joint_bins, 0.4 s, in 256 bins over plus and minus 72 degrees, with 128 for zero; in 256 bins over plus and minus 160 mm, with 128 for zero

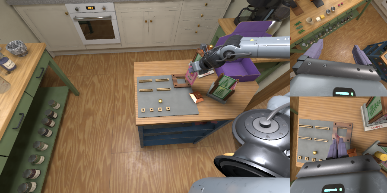R joints 55 118 -85 117 -34 -14 -58, 294 -656 213, 41 -27 -87, -56 -83 -1, 7. L joints 28 114 -2 134 -61 9 -47, 429 400 488, 64 -4 -77, -8 -100 -2, 94. Torso joints 707. Base. Head -54 59. Camera 200 -55 805, 30 -42 -86, -81 -59 0

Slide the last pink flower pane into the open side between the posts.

127 136 129 128 120 124 152 1 128 128 128 128 128 128 128 255 128 128 128 128 128 128
